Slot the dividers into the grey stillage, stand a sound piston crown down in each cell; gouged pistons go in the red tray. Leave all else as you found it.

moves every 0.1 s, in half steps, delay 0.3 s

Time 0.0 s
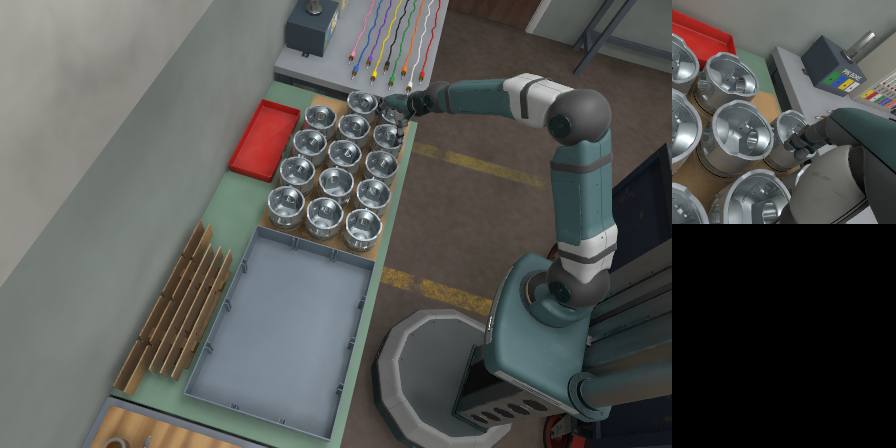C559 R568729467499600500451500587096t515488623i521606624m504606625e621625382

hold
R500496500
R500486500e500486500
R500472500e500470500
R500460500e500460500
R500452500e503456497
R500448500e503456497
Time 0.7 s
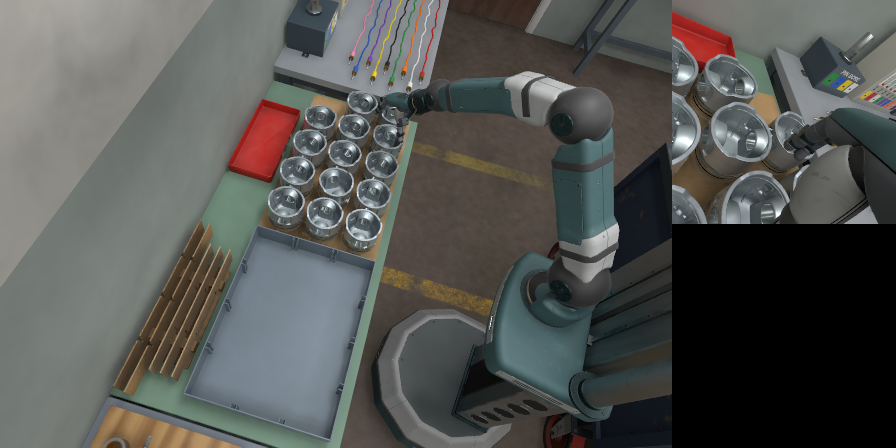C559 R568727467499600500451500587096t515488623i521606624m504606625e622624381

R500454500e501458499
R500460500e500460500
R500462500e500460500
R500462500e500460500
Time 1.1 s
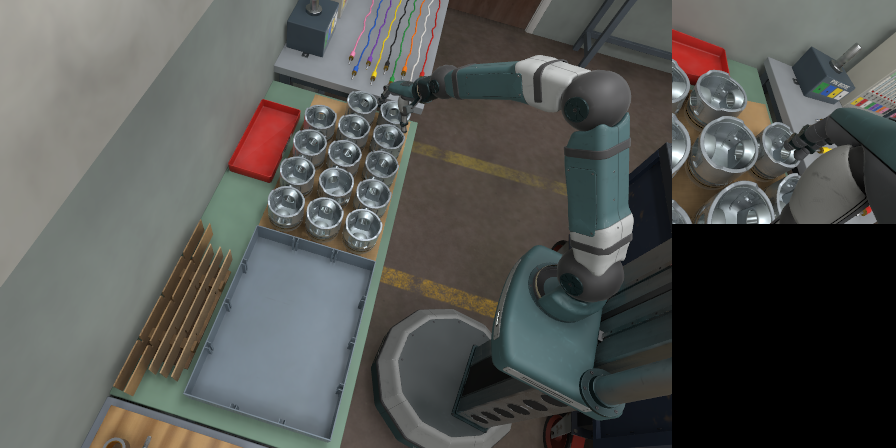C559 R568716467499600500451500587096t515488623i521606624m504606625e622615381

R501462499e500460500
R500464500e499460501
R500460500e499460501
R500458500e500460500
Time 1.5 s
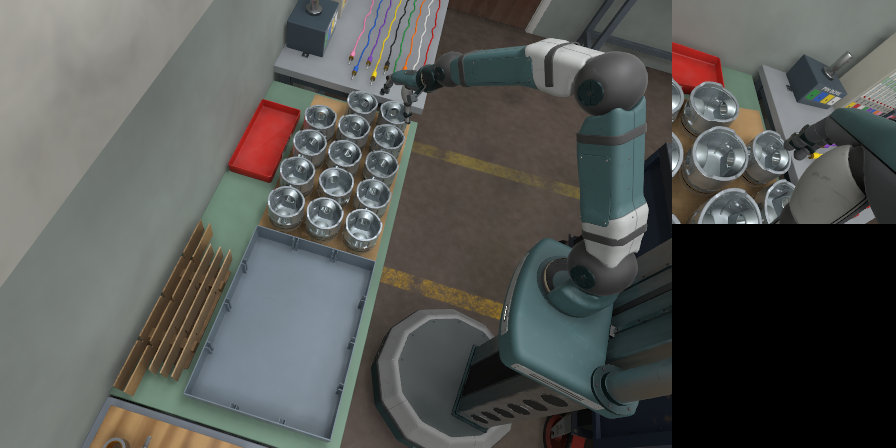C559 R568708467499600500451500587096t515488623i521606624m504606625e622606381

R500460500e500460500
R500466500e497462503
R500478500e497470506
hold
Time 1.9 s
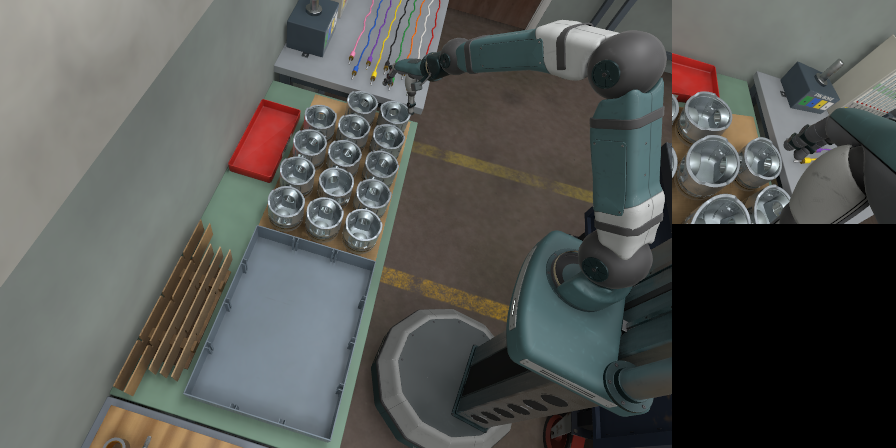C559 R568699467499600500451500587096t515488623i521606624m504606625e622597381

hold
hold
hold
hold
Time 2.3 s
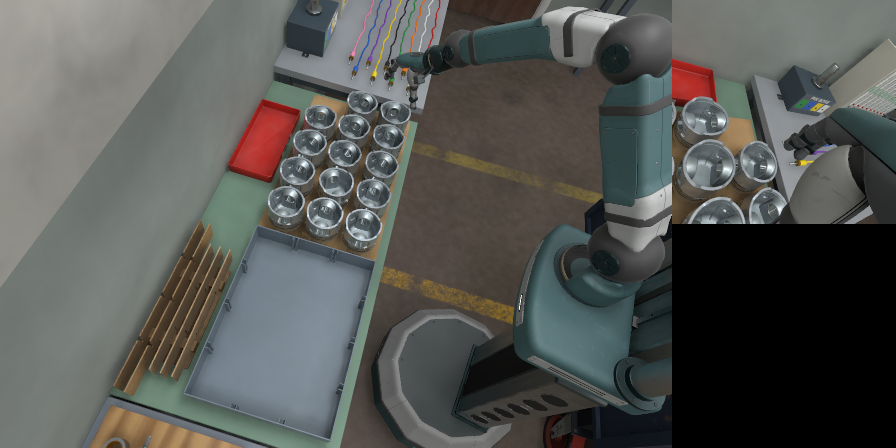C559 R568695467499600499451500587096t515488623i521606624m504606625e621591382

B501500501
B510500507
B524500517
B539501528
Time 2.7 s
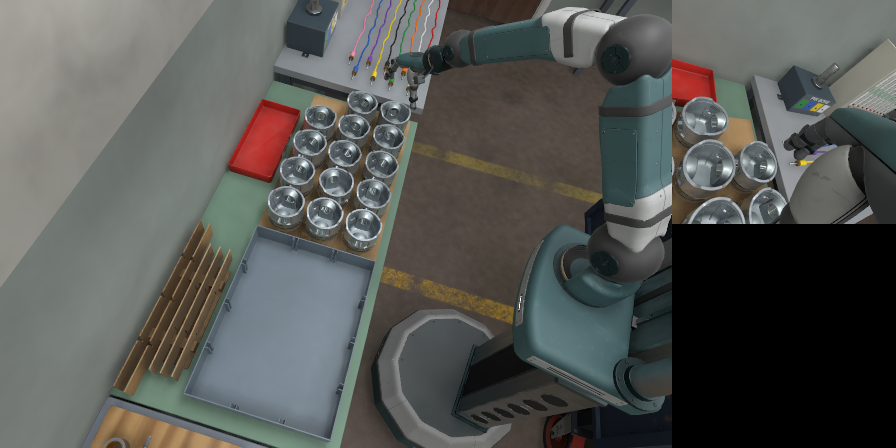C559 R568695467499600500451500587096t515488623i521606624m504606625e621591382

R492504503 B550502536
B555502538
B553502536
R501498499 B547501532
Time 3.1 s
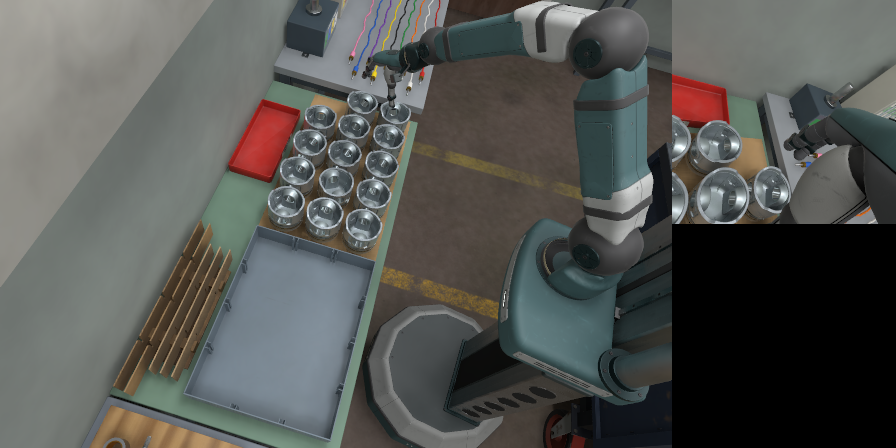C559 R548695466499600500446500584096t515488623i521606624m504606625e610591384

B536501525
B522501516
R507498499
hold
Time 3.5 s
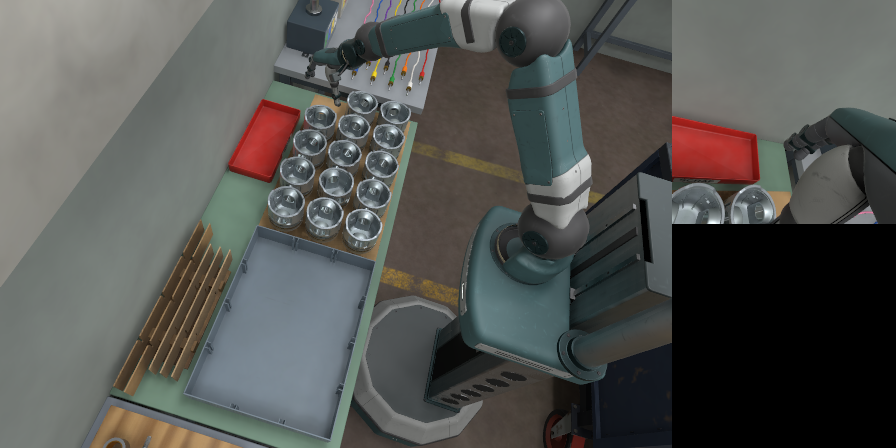C559 R513695462500600499437500578096t515488623i521606624m504606625e583591387

hold
hold
hold
hold
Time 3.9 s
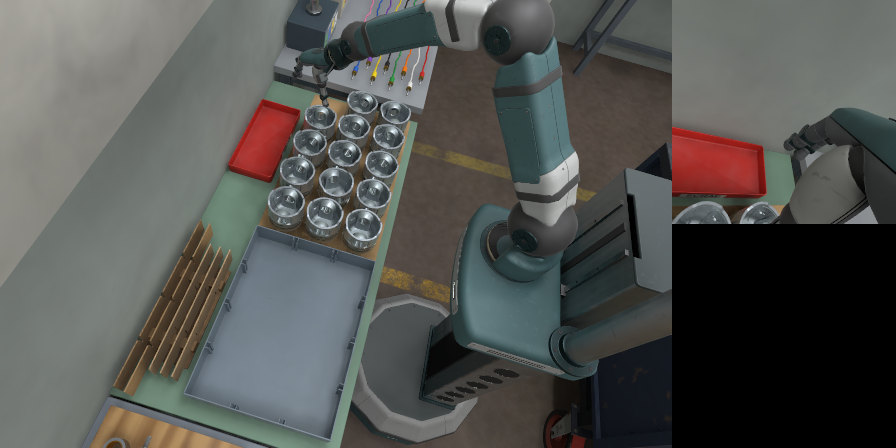C559 R509695461499600499436500577096t515488623i521606624m504606625e577591387

hold
E498505
E491523
E483544
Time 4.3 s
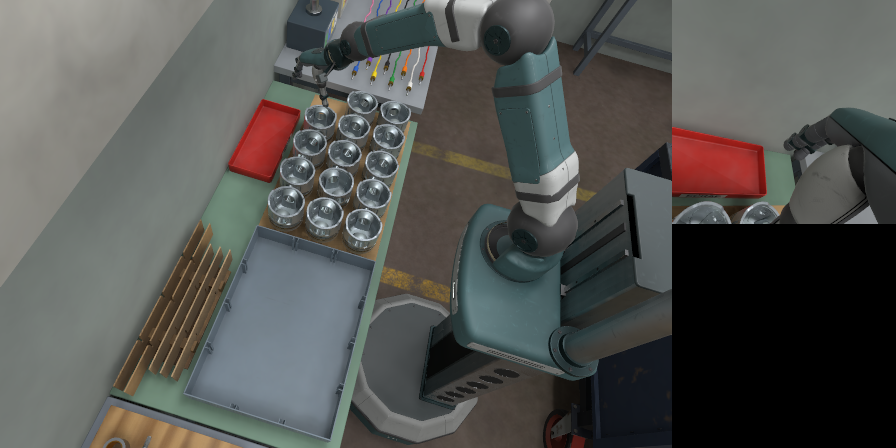C559 R508695461499600499436500577096t515488623i521606624m504606625e577591387

E479553
E483542
hold
hold
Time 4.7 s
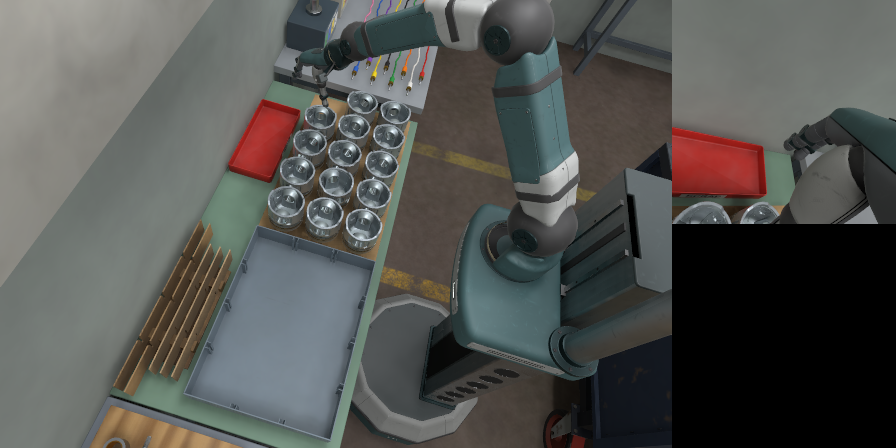C559 R508695461499600499436500577096t515488623i521606624m504606625e577591387

hold
hold
hold
hold
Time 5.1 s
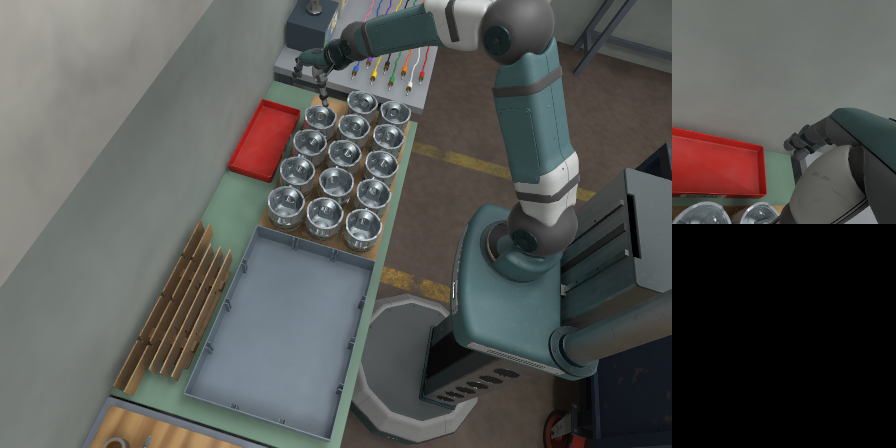C559 R508695461499600499436500576096t515488623i521606624m504606625e577591387

R478512461501496504500t500503501i500497501m500496500
R454526423501492510500t500512501i500488501m500488500
R446530408501490510500m500488500
R446530408501490510500t500512500i500489500m500488500
R446530408499490511500t500511500i500489500m500488500
R445532407498490513500t500512500i500488500m500488500
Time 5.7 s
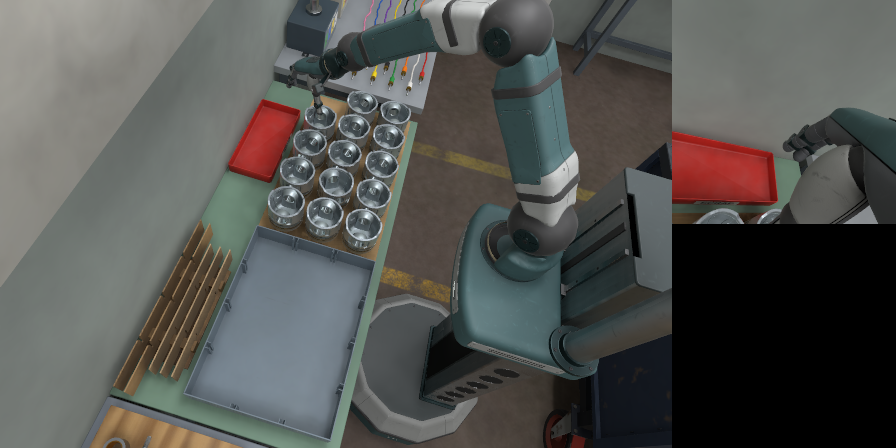C559 R503698453496600500433497575094t515492624i521601626m504601625e575590384

R445530407499490511500t500513500i500489500m500488500
R446530408498488510500t500511500i500489500m500488500
R446530408497488511500t500510500i500488500m500488500
R445532407497488511500t500509500i500487500m500488500
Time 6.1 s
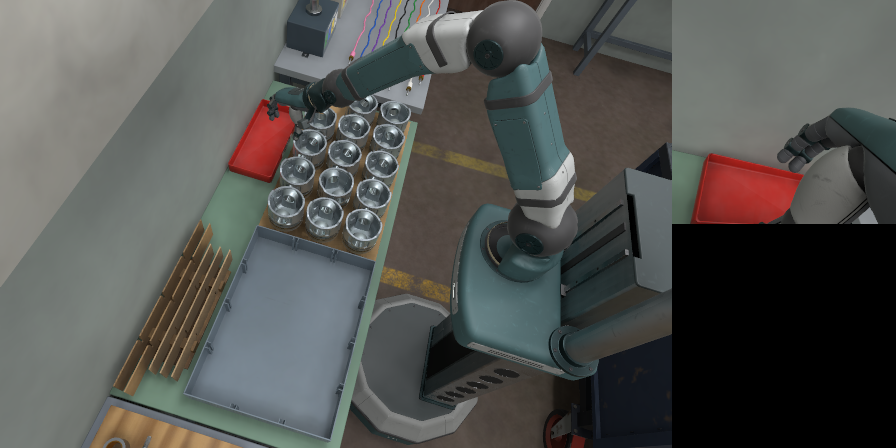C559 R492704433488599499428491569062t515508625i521585626m504585625e569591379

R443530408497488511500t500510500i500487500m500488500
R446530408495488513500t500510500i500494500m500495500
R446528408495490513500t500510500i500494500m500494500
R446530408495488513500t500502499i500495499m500497499
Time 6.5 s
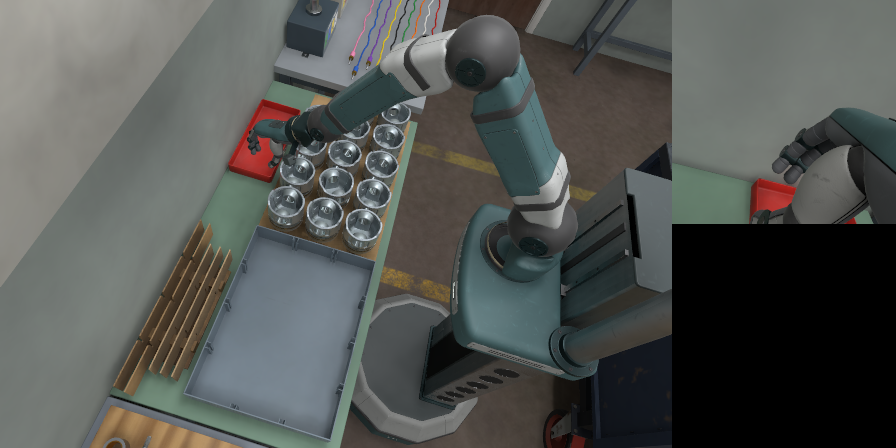C559 R480711413480598496423486563035t515521625i521570626m504570625e561594374

R446530408494488511500t501509497i500490497m500493498
R446530408494488511500t500504499i500497499m500499499
R446530408494488511500t501511497i500495498m500498499
R446530408492490512500t501514496i499493498m500497499
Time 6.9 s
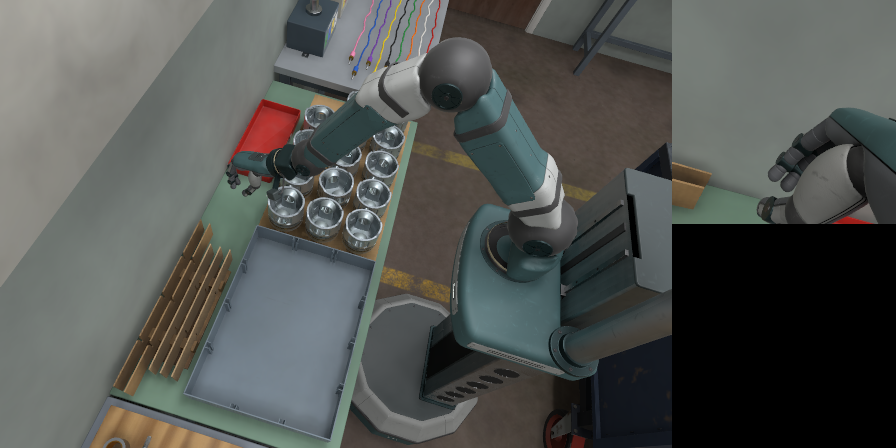C559 R468718394472596491419481556015t515531624i521561626m504562625e553600368

R446530408491490511500t499497501i500504501m500501501
R447530410492490510500t499496502i500503501m500501501
R446530411492490510500t499491503i501506502m500502502
R446530411491490511500m500501501
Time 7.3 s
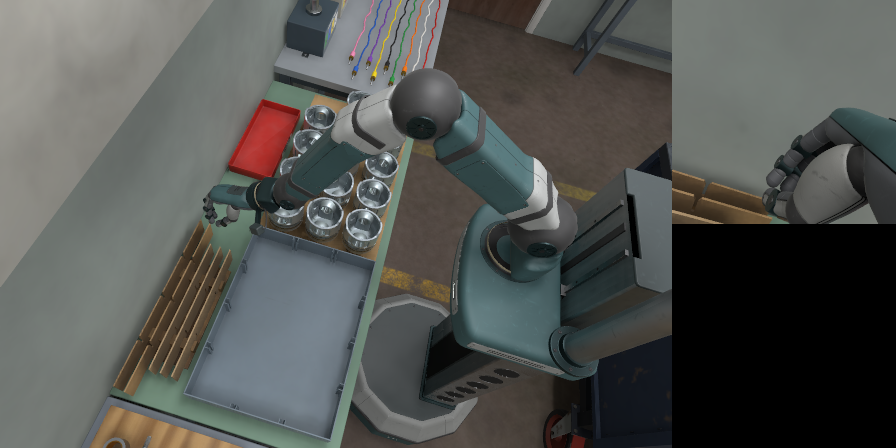C559 R456724374465592484417477550000t516541621i521553623m504559624e544608361

R447530410491490511500t500497501i500503501
R449532411492490510500
R453536419491492508500
R459540432491494508500
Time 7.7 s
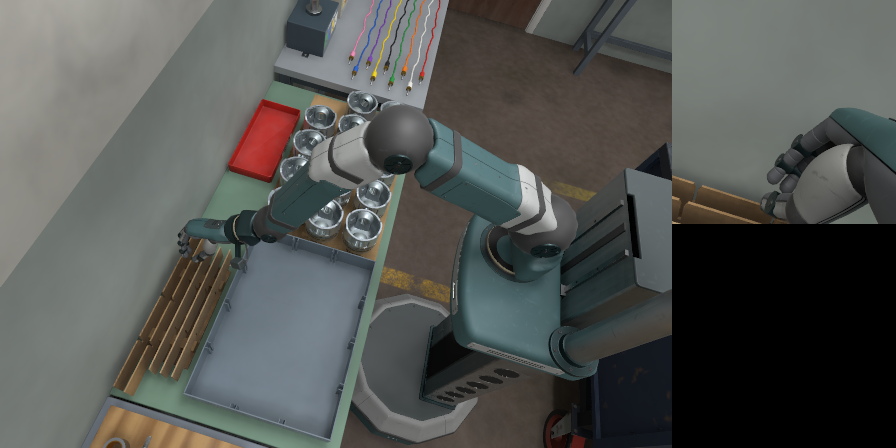C559 R444731354460589476415474545010t515534624i521559625m504560626e537618352

R474546456494496505500
R489546483
R499528499
hold
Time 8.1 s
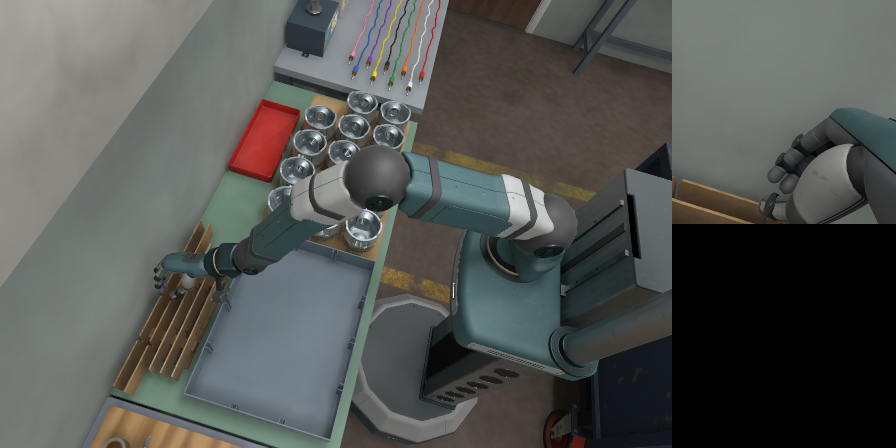C559 R433739336457584468414472541012t515533624i521560626m504560626e531631344

hold
hold
R500500500
hold
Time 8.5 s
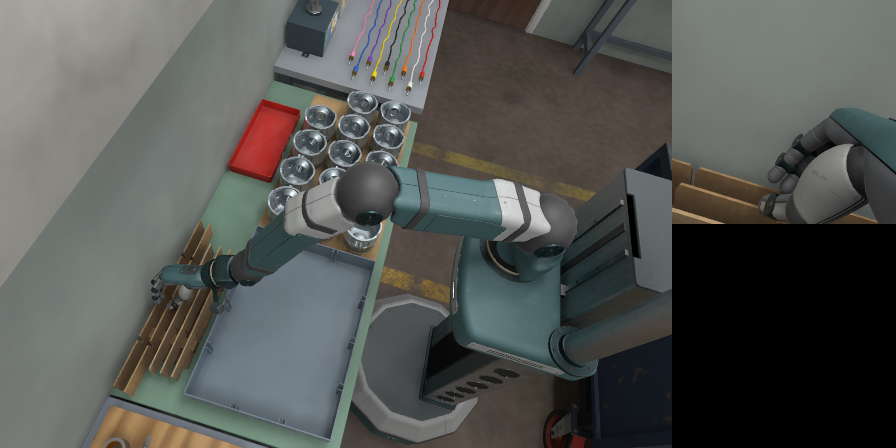C559 R432745334456584467414471541012t515533624i521560626m504560626e529638343

R501506499
R503518494
R503528492500498500500
R502532496
R501526499
hold
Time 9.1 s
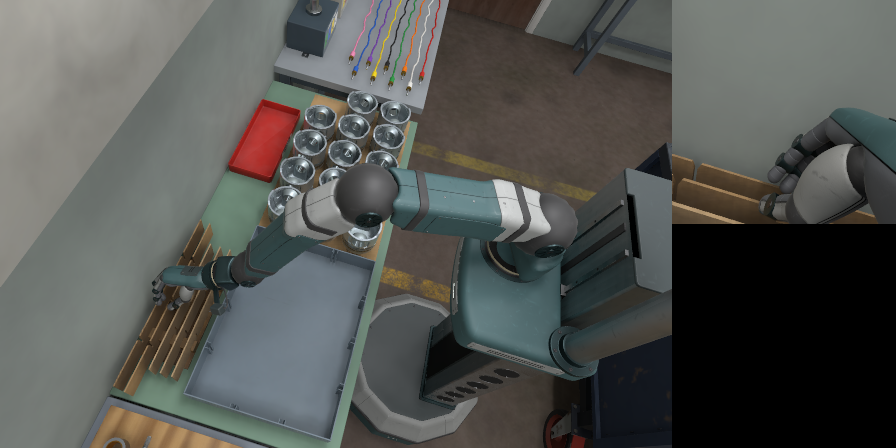C559 R432747333457584466413472541012t515533624i521560626m504560626e529639343

hold
Rt499497501
hold
Rt499503501i500495500m500494500
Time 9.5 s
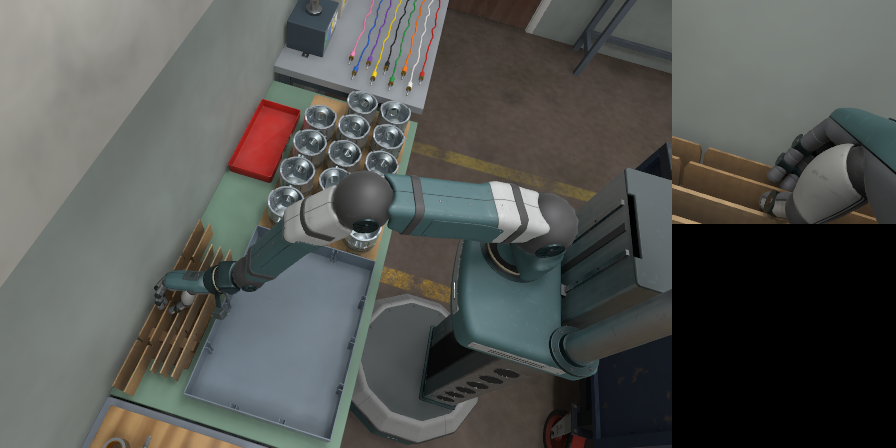C559 R432751332457584466413471541010t516536624i521560626m504560626e528643343

Rt499504500
Rt499504500i500494500m500494500
Rt499500500i500494499m500499499
Rt499502499i500497499m500498499
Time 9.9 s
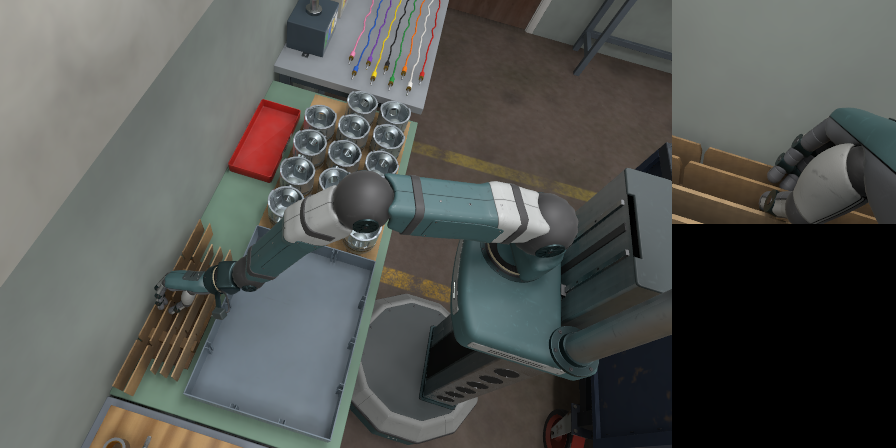C559 R432751332457584466413471541008t516537624i521560626m504559626e528643343

Rt500510496i499493497m500496498
Rt501517493i499490495m500493497
Rt501518493i499488495
Rt501517493m501493497
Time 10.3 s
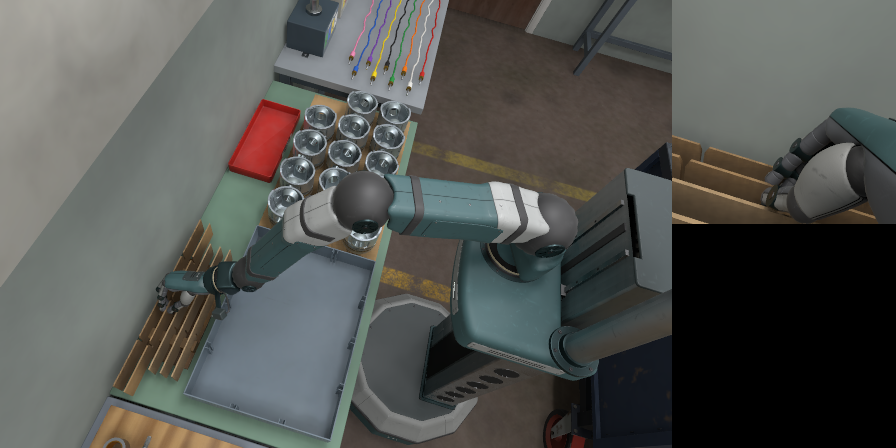C559 R432751332457584466413471541000t516540624i521555626m504556626e528643343

hold
Ri499488495
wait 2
R500488500
R500472500
R499442501t501513495i500490496
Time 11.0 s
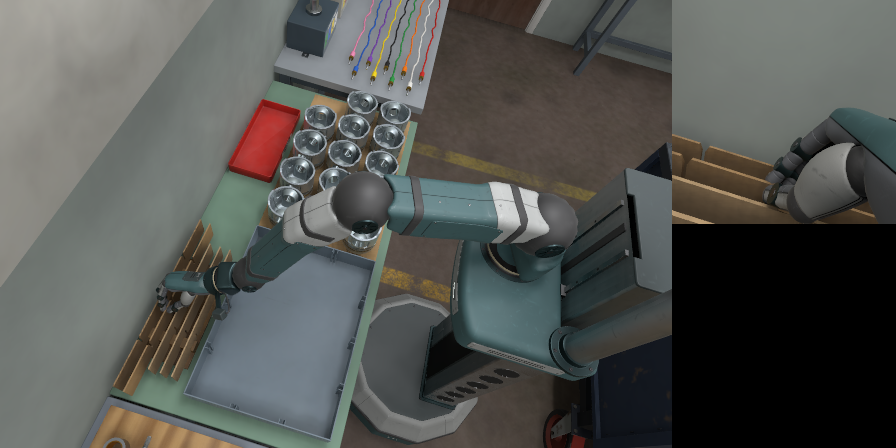C559 R432751332457584466413471540000t516542623i521555625m505555626e528643343

R501420501t500510496i500492497m500495497
R506420500
R514432498t500512496i499491497
R536456495501498501500t500512496i499492497m500496499
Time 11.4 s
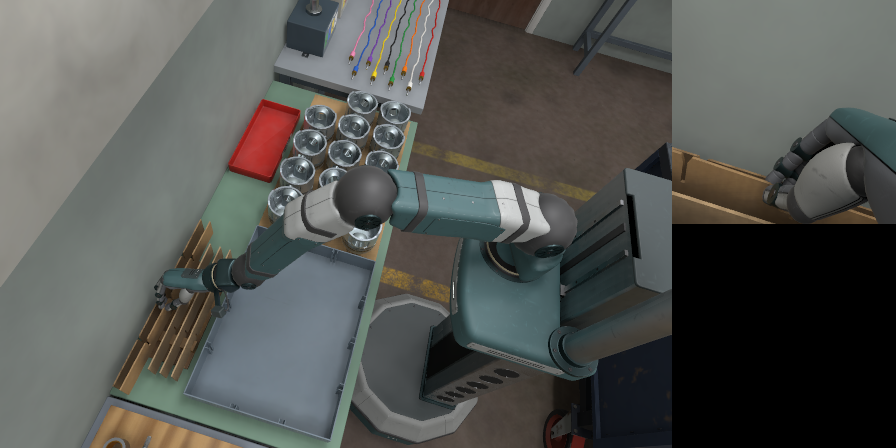C559 R432745332457584466413471541000t516542623i521555625m505555626e529637343

R560480491503496503500
R578494488503496503500t500513495i499491496m500496498
R588498484501496501500t501515494i499490496m500495497
R594500484503496500500t501517493i499489495
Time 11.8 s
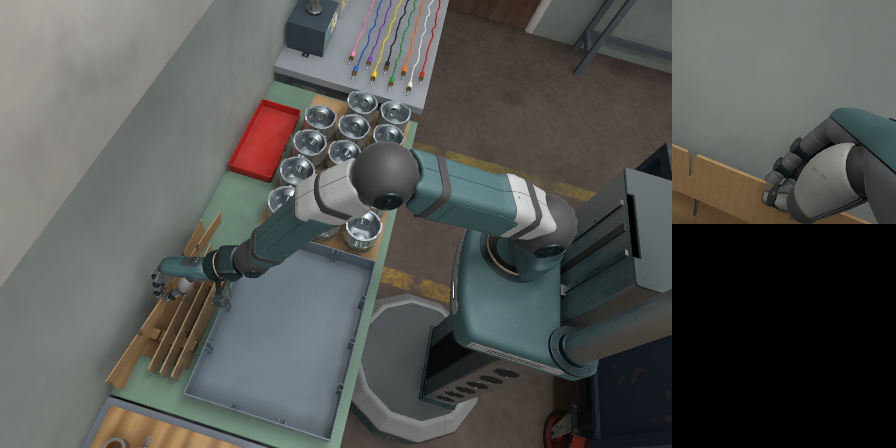C559 R436731332456583467413471540000t516541624i521554625m505554625e534623343

R593500486504494502500t501518492m500495497
R593500486503494503500
R594500484503494503500t501517493i500488495
R593502483503494503500
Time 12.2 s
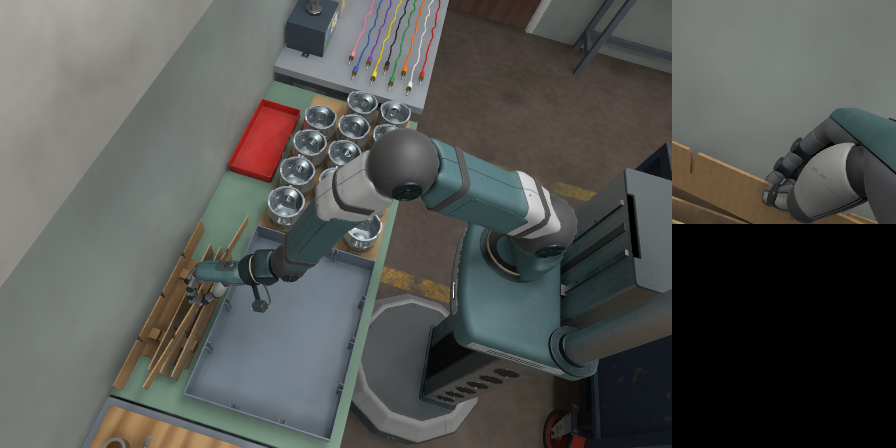C559 R455729329456583467413468537000t516541624i521554625m504554625e538615341

R591500484503494503500
R587502486501494501500
R577504486501494501500
R550510490
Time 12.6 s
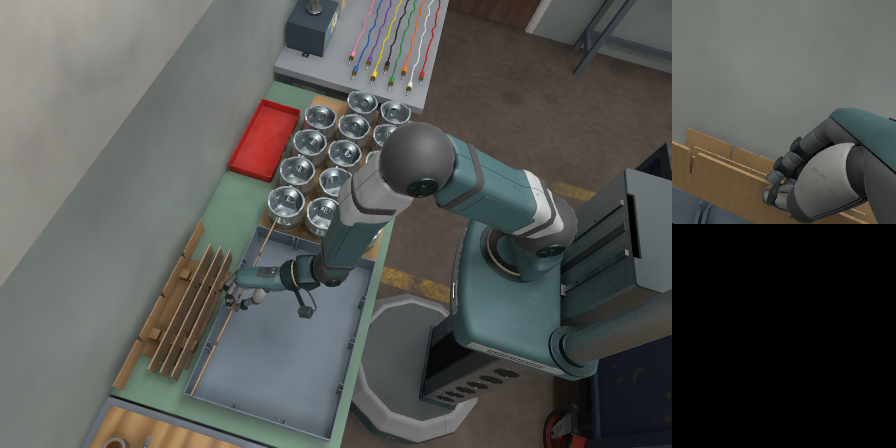C559 R476729327455583467412465532000t516542624i522555625m504554625e541610339

R522516494500498500500
R506514497t500514494i498490496m500495498
Rt500511496i498492497m500496499
hold
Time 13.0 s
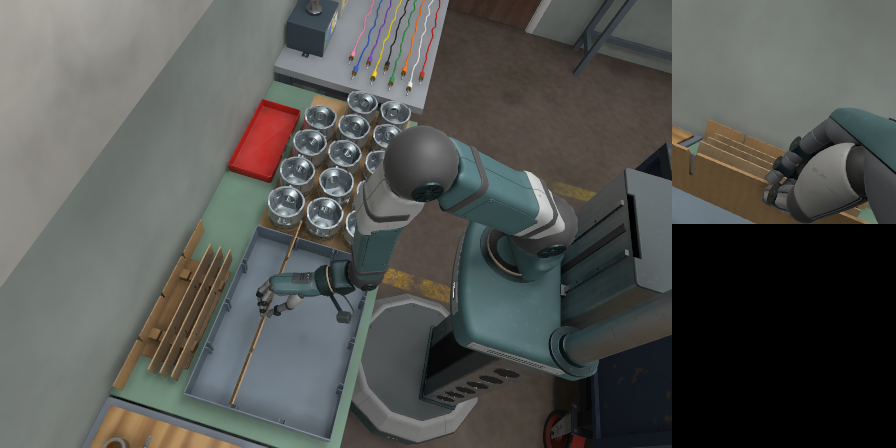C559 R492730324455583467411463528000t516542624i522554625m504554625e541610337

hold
R500514500501500501500i500491497
R501526501
R501526501
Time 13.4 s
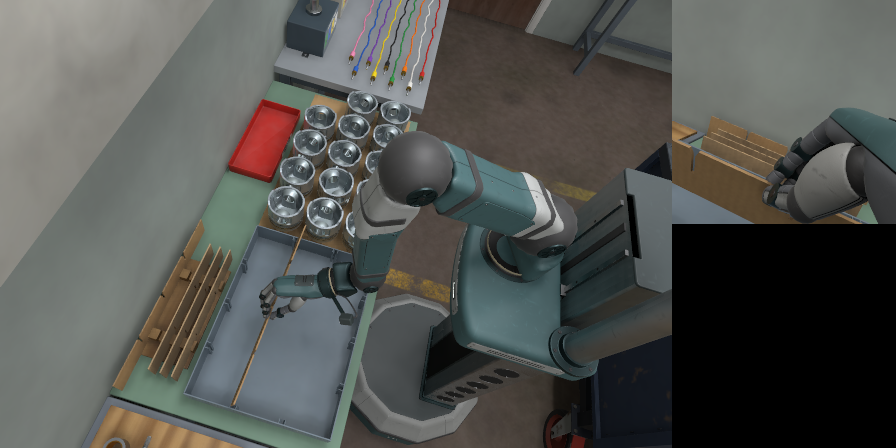C559 R493732324455583466411463528000t516541624i520555625m504554625e540612337

R500518500
R497508497499500499500
R496504496499500496500
R497506497
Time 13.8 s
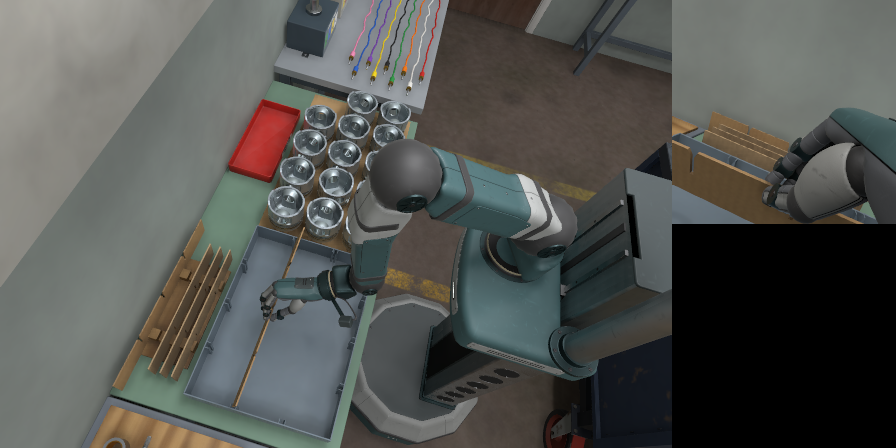C559 R493736324455583467411463528000t516541624i521554625m504554625e538616337

R500508500
R500512500
R499514501
R497512503t501513495
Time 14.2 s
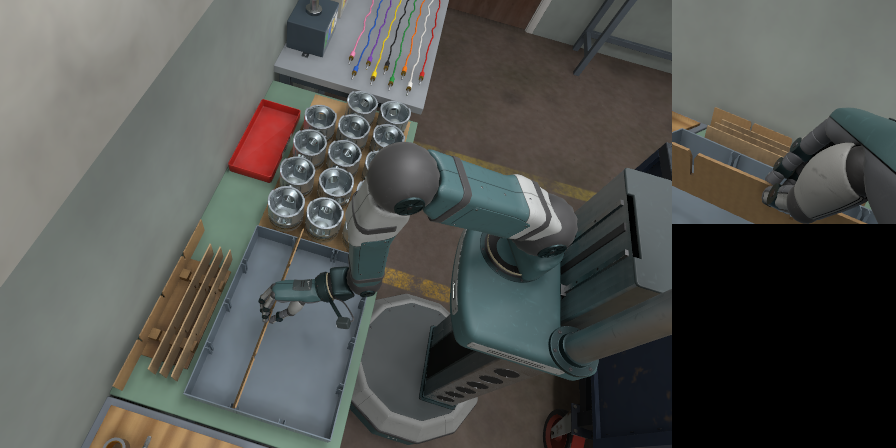C559 R492738324456583466411464528000t516541624i521554625m504554625e537617336

R494508505t500512495
R493510507501500499500t500513495
R491514505502500496500t500514494i499489496
R493516504502500493500t500516494i499488495m501495498
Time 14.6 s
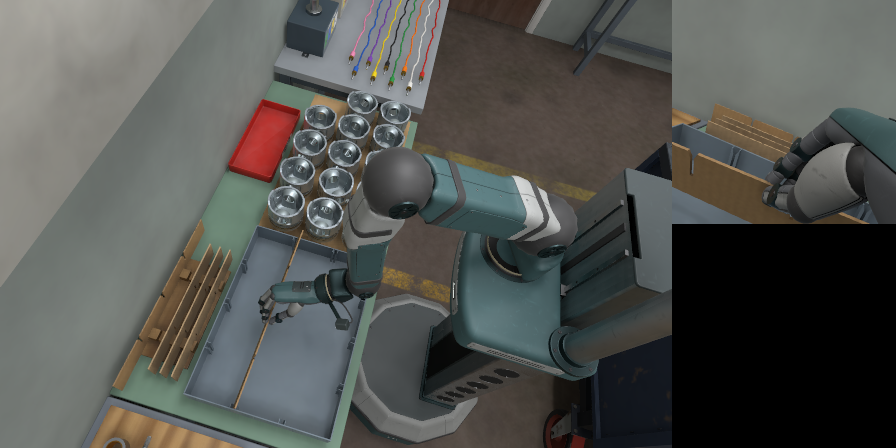C559 R492740324456583466411464528000t516541624i521555625m504554625e536620336

R494516503500500494500t500514494i499489495m500496498
R497510500499500496500t500511496i500491496m500497499
hold
R500500500500500500500
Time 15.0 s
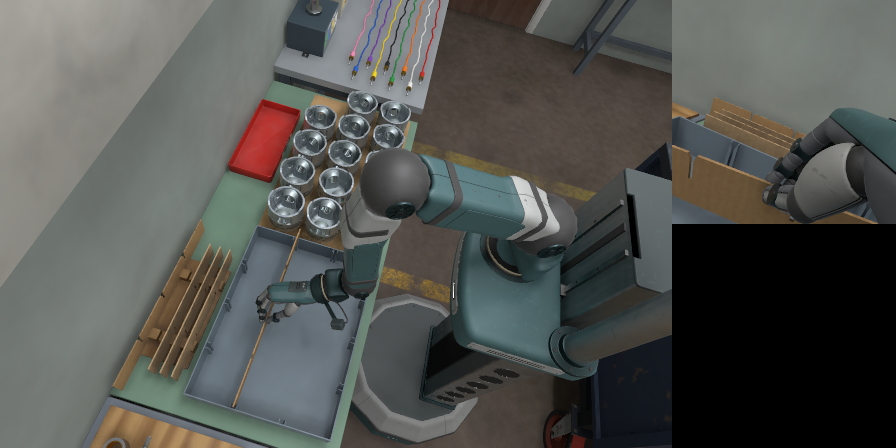C559 R490743325459585468410467528000t516542624i521555626m504554625e535621337

hold
R500498500
R500486500
R500474500
R501468501
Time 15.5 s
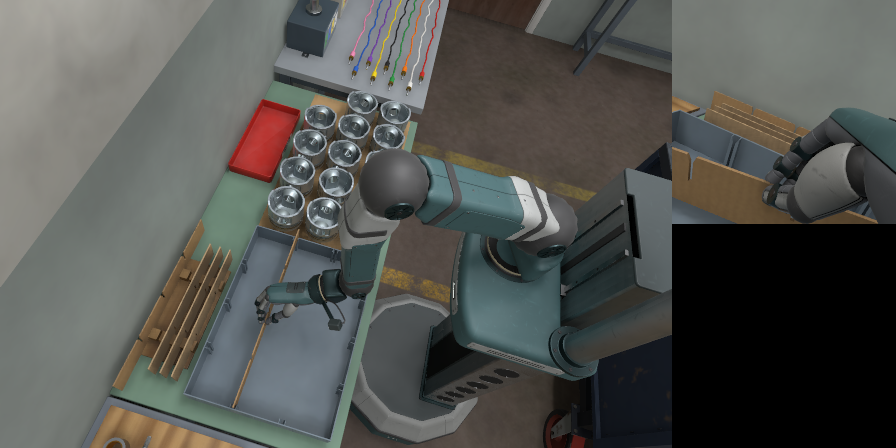C559 R490744325460586467409468528000t516542624i521555625m504554626e535621337

R500468500
R500468500
R500468500
R500468500
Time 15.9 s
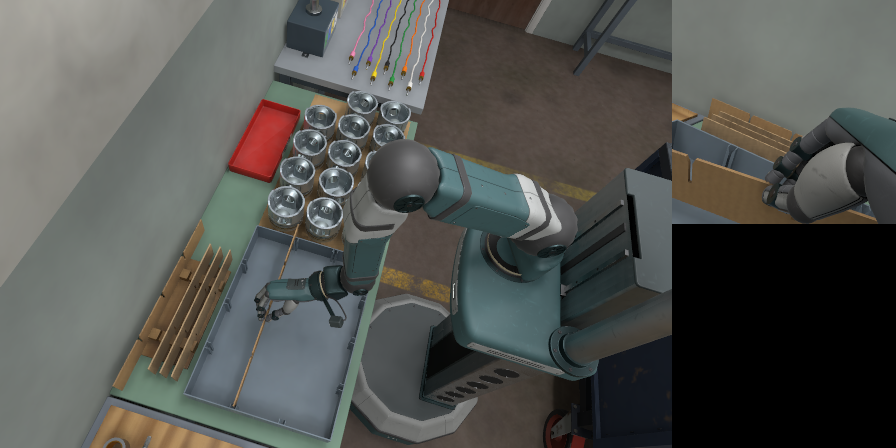C559 R490739325460586468410468528000t516542624i521555625m504554626e537617337

R501468499
R500470500
R500472500
R500482500
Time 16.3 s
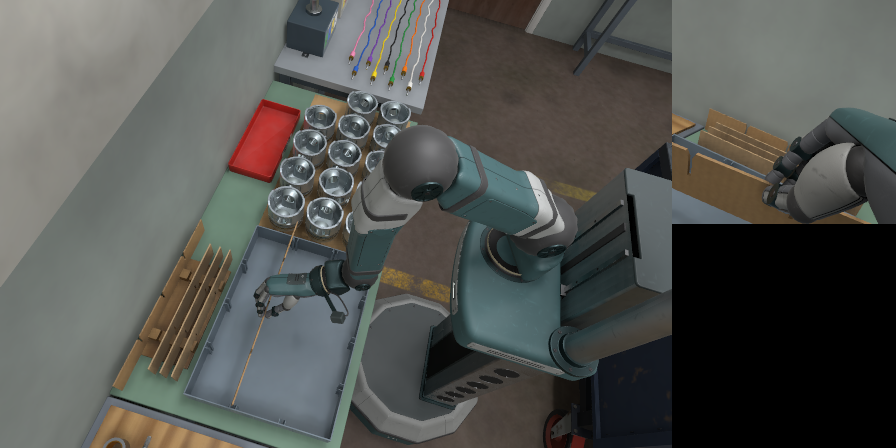C559 R490732325460585467410468528000t516541624i521555625m504555626e541610338

hold
hold
hold
R503510500
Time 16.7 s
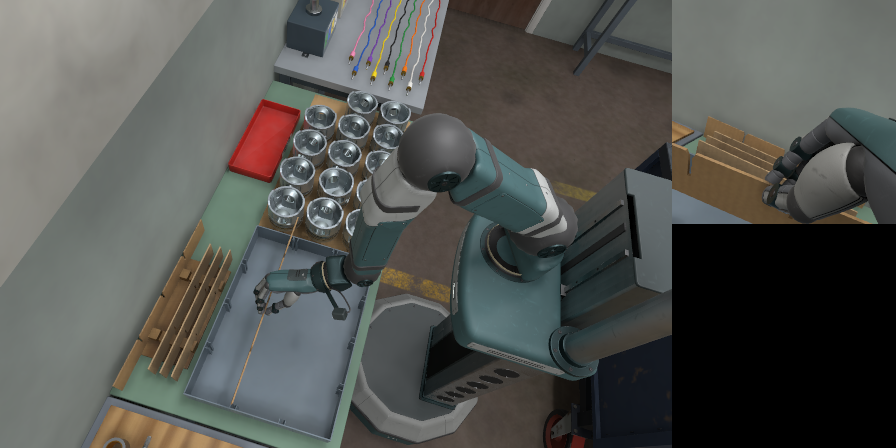C559 R490727325460585467410468528000t516541624i521555625m504555626e545604338

R503520500497502500500
R503526500
R504526502m501496498
R504524502497502500500
R504524502
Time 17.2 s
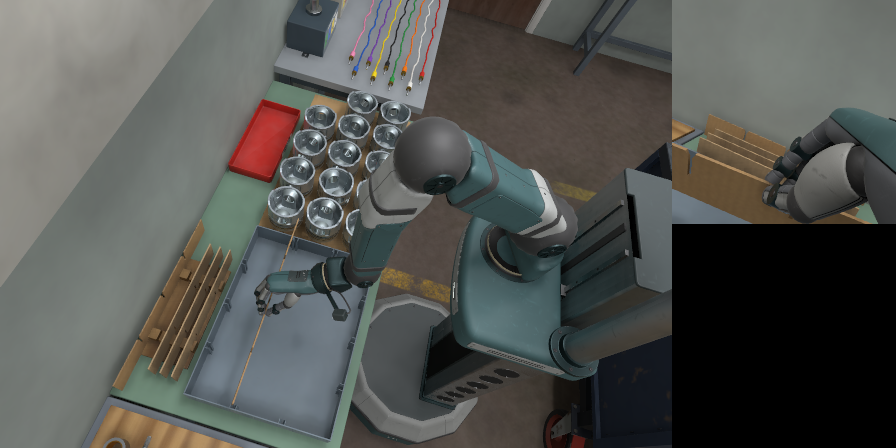C559 R490729325460585467410468529000t516541624i521555625m504555626e544607338

R503522500
R500516500
R497508497500500497500
R496504496499500496500
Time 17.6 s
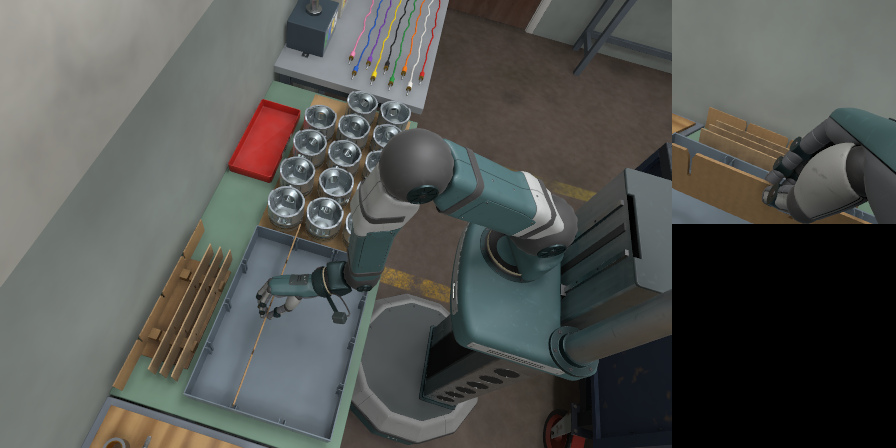C559 R491735325459585466410469530000t516541624i521555625m505555626e540612338

R497504497
R499508499
R500512500t500513495m500495497
R500514500t501514494i499490496
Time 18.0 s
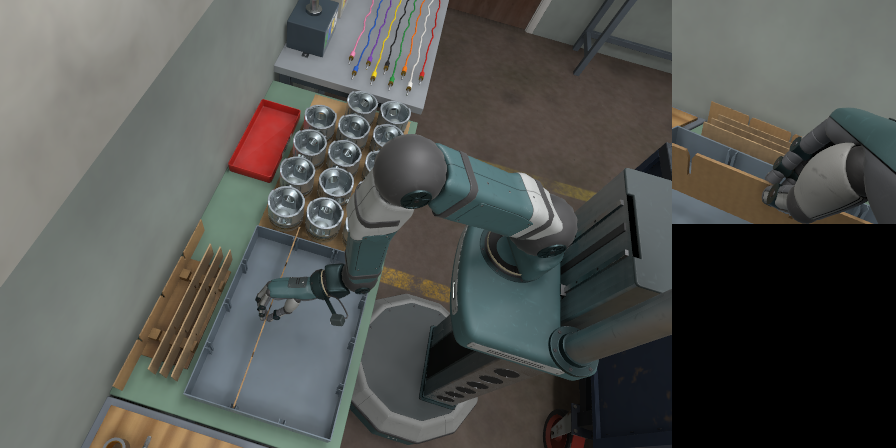C559 R491737324461585465409471530000t516541624i521555625m505555626e539614337

R499514501t501516493i499489495m500494496
R496510504t501517493i499488495
R494508505501500499500t500511496i499492497m500496498
R496510504
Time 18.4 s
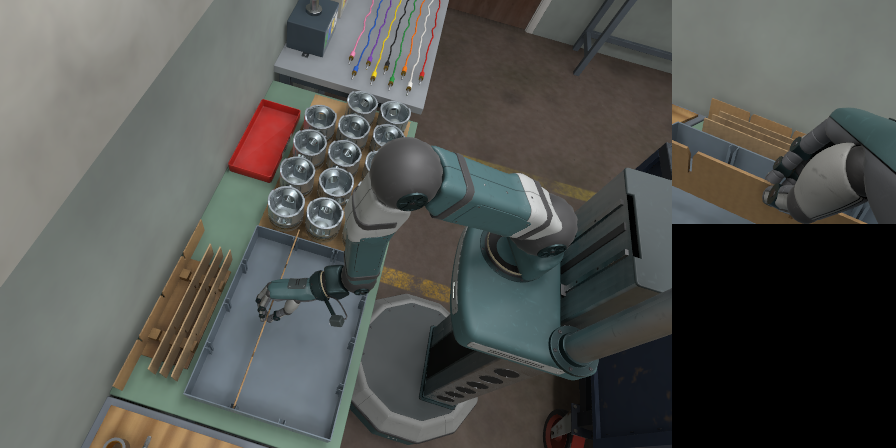C559 R491739324461585465409471531000t516542624i521554625m505555625e538616337

R497516503500500497500t500512495i499491497m500495498
R497518503502500496500t501514494i499490496
R500512503t501516493i499488495m500494497
Rt500516493i498487495m500493497
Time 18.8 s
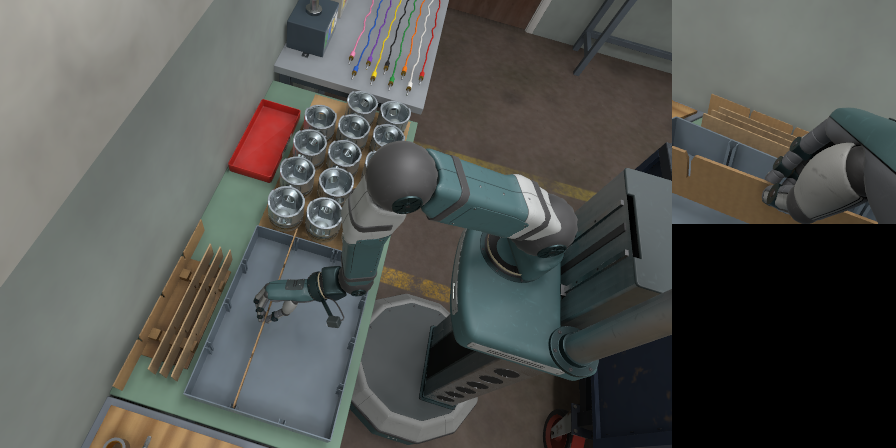C559 R490741325461586466409471530000t516542624i521555625m504555625e537618337

hold
hold
R501488504
R501476504
R503470503
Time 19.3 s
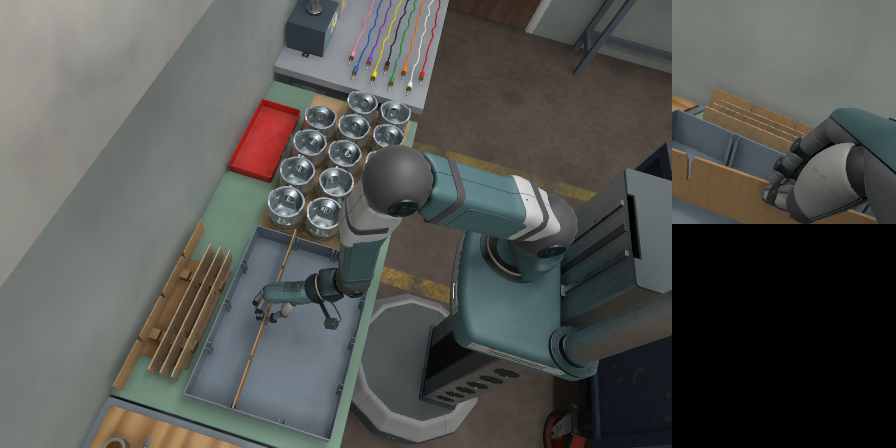C559 R489744325463586466409472530000t517542623i520555625m504554625e536619337

R503470503
R501468501
R500468500t500511496i500492496m501496498
R500470500
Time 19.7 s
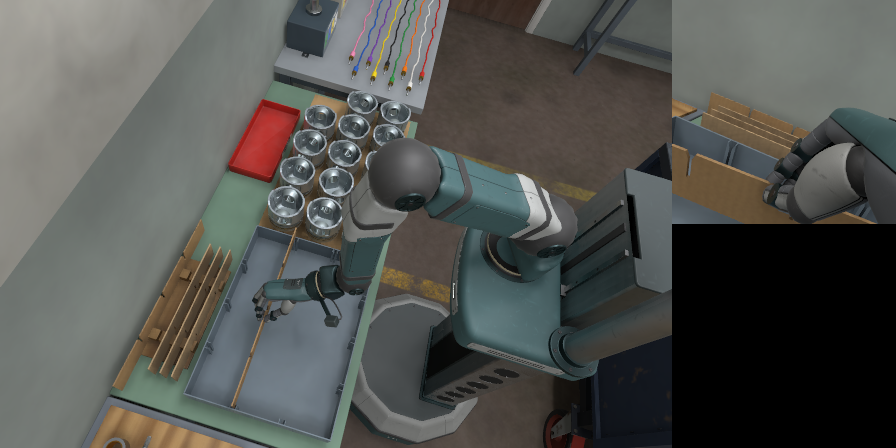C559 R489740325463587466409472530000t516542623i520555625m504554625e538615338

R500470500
R501470501m500496498
R500472500
R500484500
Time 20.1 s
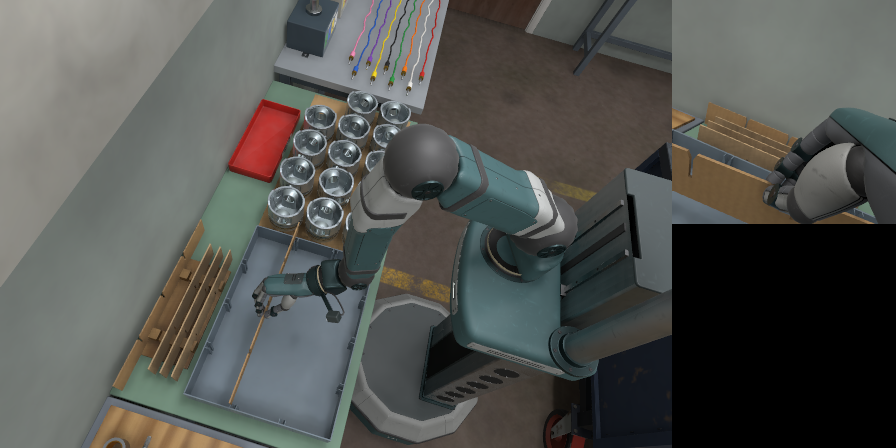C559 R489733325463587467409472530000t516542623i520555625m504554625e542609338

hold
R500500500
hold
R501502499
